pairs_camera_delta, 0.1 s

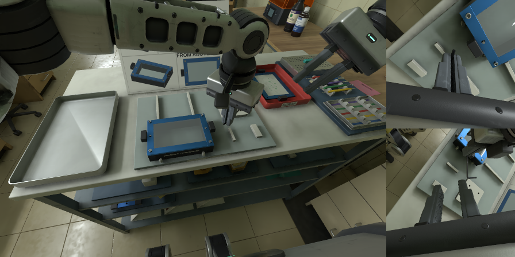R 240 -99 343, -60 59 54, -74 -67 -9, 24. L 92 -24 424, 5 62 78, -78 -46 42, 3. Base. Head -10 50. Camera 412, 0 -64 -77

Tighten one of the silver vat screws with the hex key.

R: position x=-4 y=+1 z=-1 rotation rx=+0.5 ry=-0.7 rz=-0.1 | L: position x=-17 y=-3 z=-17 rotation rx=+2.5 ry=+11.7 rz=+0.0 grip=-3 | base forward=+0 left=+0 turn_left=+0.0
